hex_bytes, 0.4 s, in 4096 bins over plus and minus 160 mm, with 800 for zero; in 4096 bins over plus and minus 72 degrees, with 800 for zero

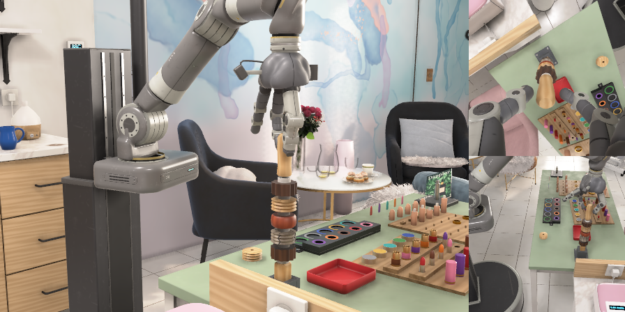R 99 156 1085, 0 100 0, -19 0 98, 42, tips 0 -34 176, 30 124 157, 0 32 178, -30 125 157. Base. Camera 501, 0 17 99, 100 0 0

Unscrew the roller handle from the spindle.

7FC7FD8008027FCA0AB90800800800800800800800800800800800800800800800
